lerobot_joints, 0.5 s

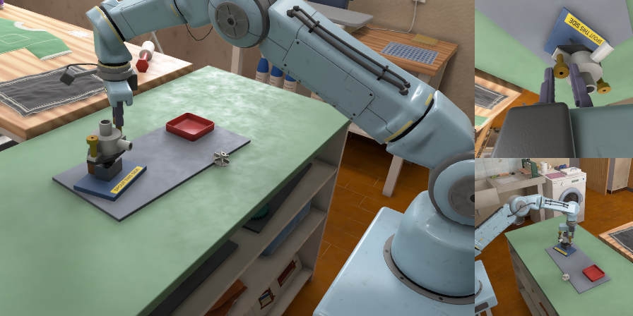R joints -11 60 -18 57 -5 78 98, 735 38 138, 0 0 -100, -82 58 0, 22. Torso joints 480. Base. Camera 72 658 586, 43 -74 -52, -84 -54 9
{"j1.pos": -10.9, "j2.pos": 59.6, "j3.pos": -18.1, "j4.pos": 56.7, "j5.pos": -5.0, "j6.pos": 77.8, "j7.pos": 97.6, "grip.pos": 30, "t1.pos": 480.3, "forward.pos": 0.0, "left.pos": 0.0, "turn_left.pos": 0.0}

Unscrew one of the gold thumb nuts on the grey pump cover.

{"j1.pos": -5.1, "j2.pos": 58.8, "j3.pos": -2.4, "j4.pos": 56.1, "j5.pos": -19.4, "j6.pos": 76.8, "j7.pos": 45.3, "grip.pos": 22, "t1.pos": 478.7, "forward.pos": 0.0, "left.pos": -0.2, "turn_left.pos": 0.0}
